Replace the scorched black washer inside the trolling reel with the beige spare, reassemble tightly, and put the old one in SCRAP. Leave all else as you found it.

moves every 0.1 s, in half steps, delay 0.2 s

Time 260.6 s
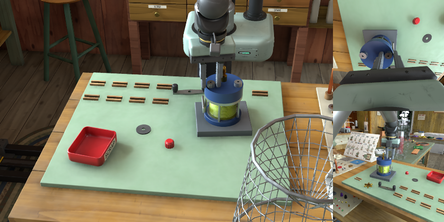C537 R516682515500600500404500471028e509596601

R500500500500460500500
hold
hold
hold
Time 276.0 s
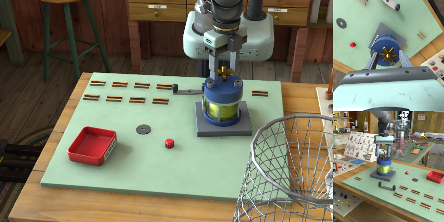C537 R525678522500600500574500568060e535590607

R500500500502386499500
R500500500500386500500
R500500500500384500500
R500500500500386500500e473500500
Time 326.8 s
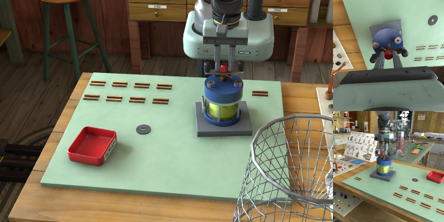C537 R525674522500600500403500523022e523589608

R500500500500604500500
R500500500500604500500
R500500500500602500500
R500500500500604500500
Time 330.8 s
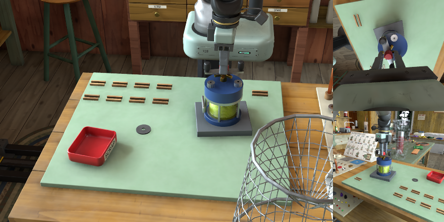C537 R525674522500600500492500400031e514590608

R500500500500390500500
R501500502500390500500
R500502500500388500500
R500500500500414500500
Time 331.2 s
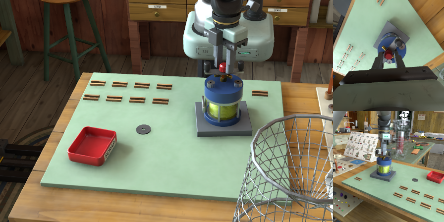C537 R525674522500600500570500428031e507592608

R500500500500460500500
hold
hold
R499500498500500500500
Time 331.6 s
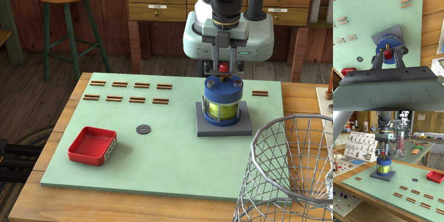C537 R525674522500600500596500471031e503594607

hold
hold
R500500500500500500468
hold
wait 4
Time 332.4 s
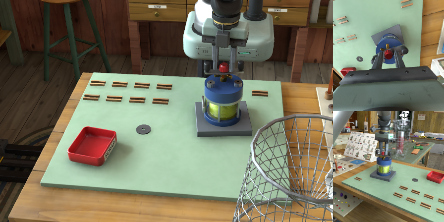C537 R525674522500600500596500471031e503594607

hold
hold
R500500500500524500500
R500500500500566500500
R500500500500594500500
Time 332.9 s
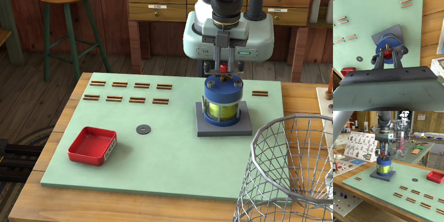C537 R525674522500600500596500471022e503594607

R500500500500602500500
R500500500500604500500
R500500500500604500500
R500500500500602500500
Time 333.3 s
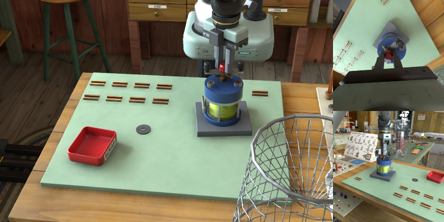C537 R525674522500600500561500420022e508592608

R500500500500602500500
R500500500500604500500
R502500499500604500500
R502500499500602500500
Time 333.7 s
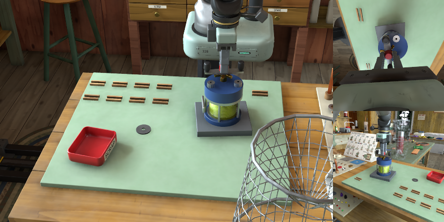C537 R525674522500600500486500401022e514590608

R502500499500602500500
R502500499500604500500
R502500499500604500500
R502500499500602500500
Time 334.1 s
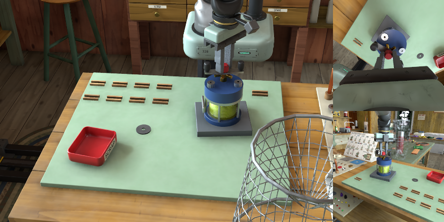C537 R525674522500600500420500440022e518589608

R500500497500602500500
R499500498500604500500
R499500498500604500500
R499500498500604500500
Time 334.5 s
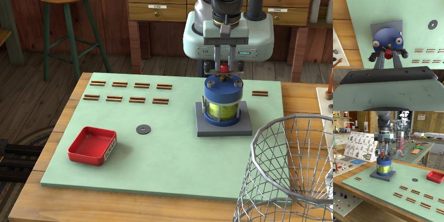C537 R525674522500600500401500514022e523589608

R499500498500602500500e510498500
R499500498500602500500
R499500498500604500500
R499500498500604500500
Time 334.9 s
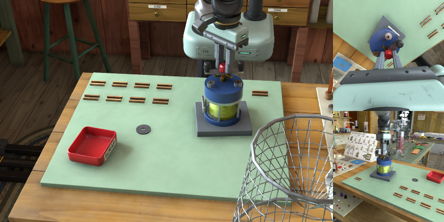C537 R525674522500600500440500580022e526589608

R499500498500604500500
R500500500500604500500
R500500500500604500500
R500500500500602500500
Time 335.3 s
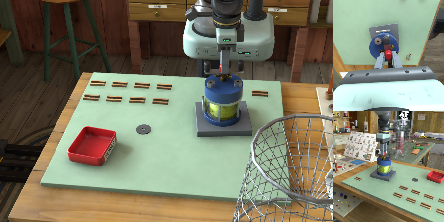C537 R525674522500600500515500599022e530589608

R500500500500602500500
R500500500500580500500
R500500500500538500500
hold
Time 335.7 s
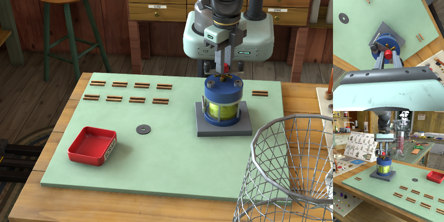C537 R525674522500600500580500559022e534589608

hold
R500500500500500500510
R500500500500500500509
hold
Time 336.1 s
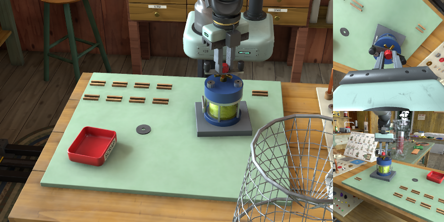C537 R525674522500600500589500545022e535589608

hold
R500500500500492500500
R500500500500452500500
R500500500498412501500
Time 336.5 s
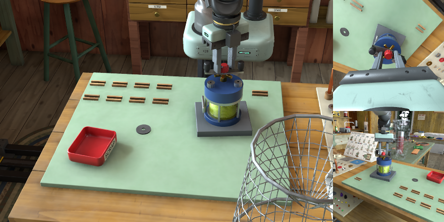C537 R525674522500600500589500546031e535589608

R498500501498394501500
R498500501501388502500
R500500500501388502500
R500500500500388500500
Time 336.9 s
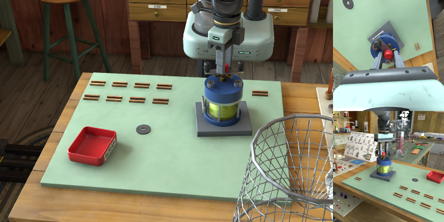C537 R525674522500600499543501590031e532588608

R500500500502390499500
R500500500502390499500
R500500500500388500500
R498500501500388500500e474502502
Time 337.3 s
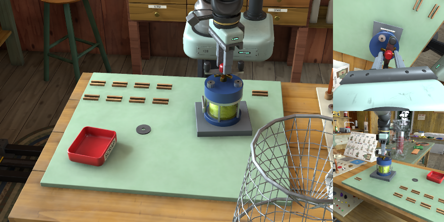C537 R525674522500600500460500592031e528588608

R500500500500390500500
R500500500500390500500
R503500500500388500500
R500502500500390500500
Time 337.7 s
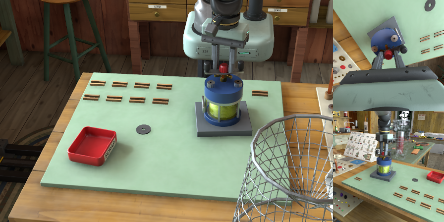C537 R525674522500600500402500521031e522589609

R499500498500390500500
R500500500500388500500
R500500500500388500500
R500500500500388500500
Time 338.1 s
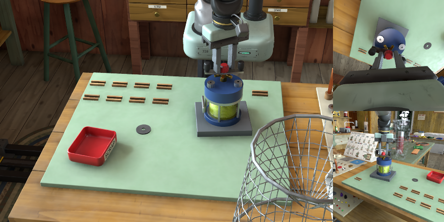C537 R525674522500600500414500449031e519589608

R500500500500390500500
R500500500500390500500
R500500500498390501500e472506499
R500500500500390500500
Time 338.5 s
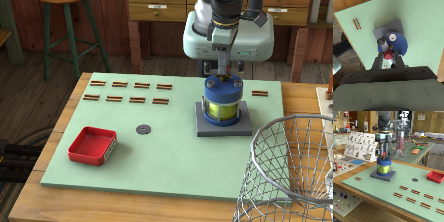C537 R525674522500600500481500402031e515590608

R498500501500388500500
R500500500500388500500
R500502500500390500500
R500502500500398500500
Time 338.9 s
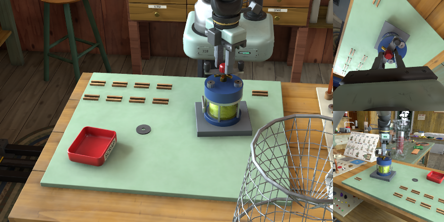C537 R525674522500600500561500421031e508592608

R500500500500436500500
R500500500500478500500
hold
hold
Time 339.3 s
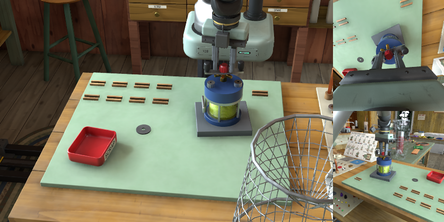C537 R525674522500600500595500470031e503594607

R502500499500500500469
hold
R500500500
hold
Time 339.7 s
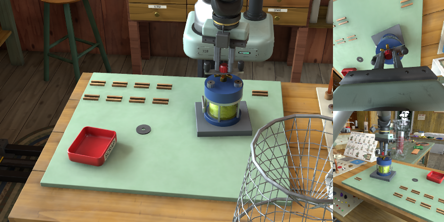C537 R525674522500600500595500470022e503594607

R500500500500508500500
R500500500500544500500
R500500500500584500500
R500500500500600500500
R500500500500604500500
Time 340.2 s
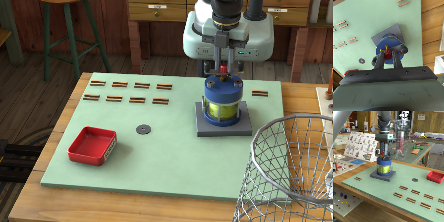C537 R525674522500600500590500456022e505593607

R500500500500604500500
R500500500500604500500
R500500500500604500500
R500500500500604500500
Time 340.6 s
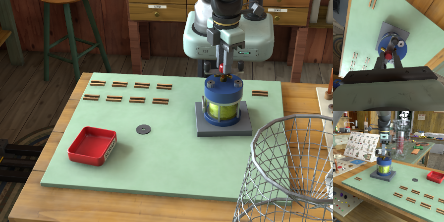C537 R525674522500600500524500403022e512591608

R500500500500604500500
R500500500500606500500
R500500500500606500500
R500500500500604500500
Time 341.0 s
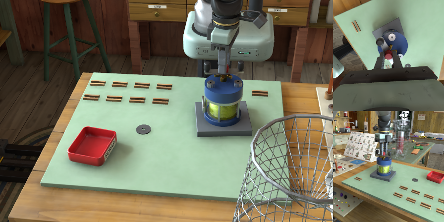C537 R525674522500600500456500410022e516590608

R500500500500604500500
R500500500500604500500e513498500
R500500500500604500500
R500500500500604500500
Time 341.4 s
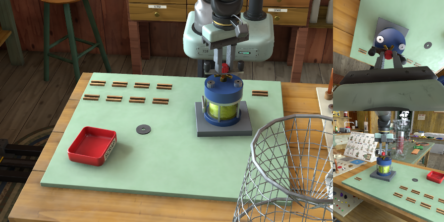C537 R525674522500600500405500469022e520589608

R500500500500604500500
R500500500500604500500
R500500500500604500500
R500500500500604500500
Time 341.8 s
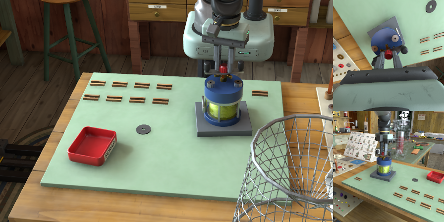C537 R525674522500600500411500546022e524589608

R500500500500604500500
R500500500500602500500
R500500500500592500500
R500500500500578500500
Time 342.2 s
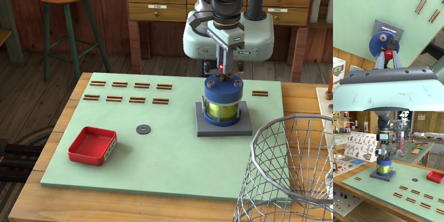C537 R525674522500600500471500596022e528589608

R500500500500558500500
R500500500500540500500
R500500500500522500500
hold
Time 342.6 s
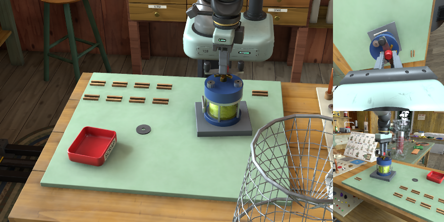C537 R525674522500600500533500594022e531589608

hold
R500500500500524500500
R500500500500550500500
R500500500500558500500
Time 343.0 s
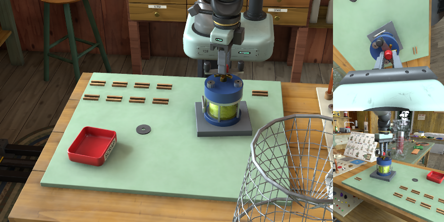C537 R525674522500600500539500592022e532589608

R500500500500560500500
R500500500500564500500
R500500500500568500500
R500500500500558500500
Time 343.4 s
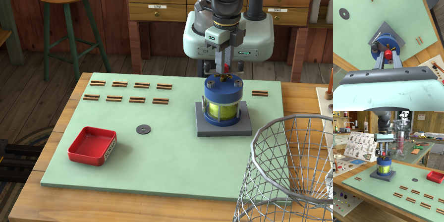C537 R525674522500600500573500569022e534589608

R500500500500542500500
R500500500500526500500
hold
hold
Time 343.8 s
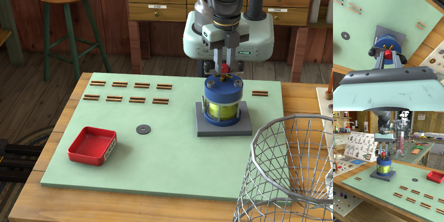C537 R525674522500600500594500533022e536589607

R500500500500504500510
R500500500500504500509
hold
hold
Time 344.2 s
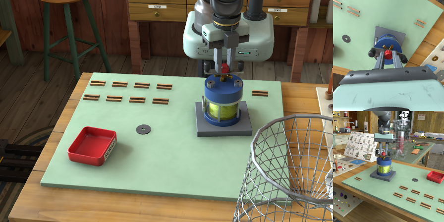C537 R525674522500600500595500531032e536589607

R500498500500500500500
R500490500
R500480500
R500466500
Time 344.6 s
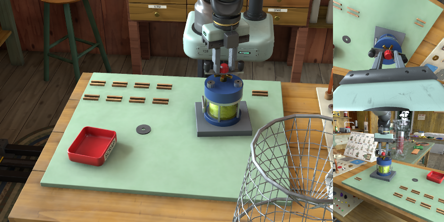C537 R525674522500600500595500530031e536589607

R497454500
R482452496500496500500
R462460493500492500500
R436486488500486500500
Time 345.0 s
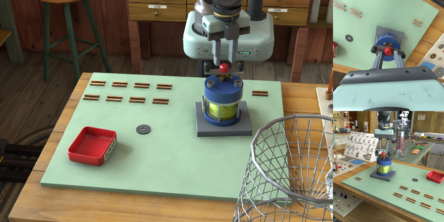C537 R525667522500600500595500530031e536588609

R415510483500482500500
R405532479500482500500e458522467
R406544480500482500500
R410552482500482500500
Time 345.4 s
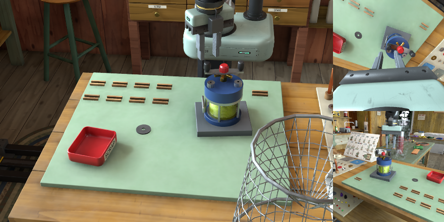C537 R511663519500600500592500539031e531590606

R415558483500482500500
R419564485500482500500
R422570486498480501500
R429576485498480501500
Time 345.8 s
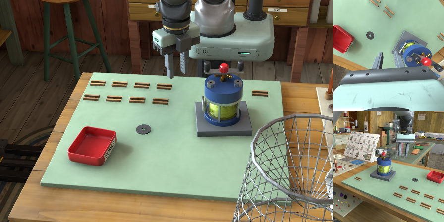C537 R489676515500600500585499553031e520598596

R438580486500482500500
R447586489500482500500
R460586493498484501500
R476570495498486501500
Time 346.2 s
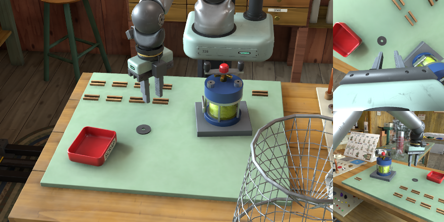C537 R476691512500600501577499564031e513605590

R492548499500488500500
R497524500
R500508500
hold
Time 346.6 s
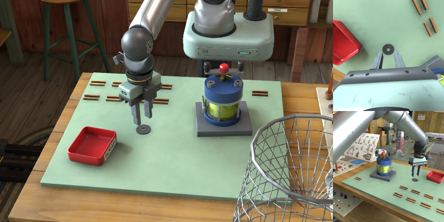C537 R470706511500600500569500572031e508612585

hold
R500508500500500500519
R500516500
R500522500
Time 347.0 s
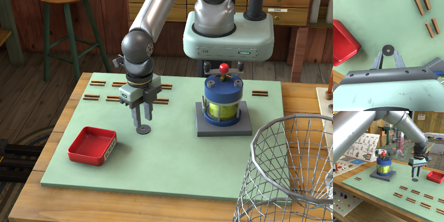C537 R470708511500600500569500572031e508613584

R500522500
R500520500
R500518500
hold
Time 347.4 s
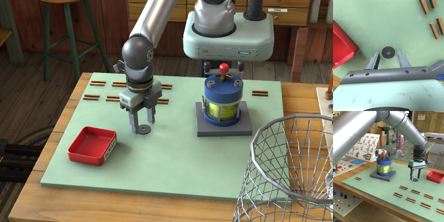C537 R470712511500600500569500572050e507614583

hold
hold
R500500500498500501482
hold
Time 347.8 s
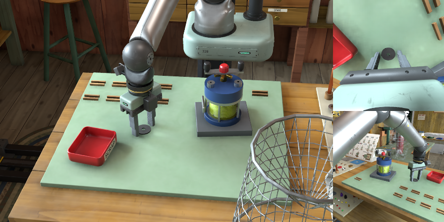C537 R470714511500600500569500572050e507615583

R499500498500500500500
hold
R500492500
R500476500500500500490
